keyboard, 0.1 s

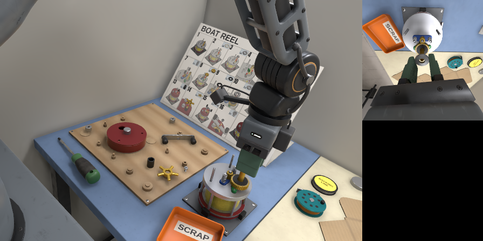R 181 322 408, 0 100 0, 52 0 85, 28. Base. Camera 455, 8 52 85, 99 -15 0

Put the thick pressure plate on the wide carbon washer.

> f2 x4
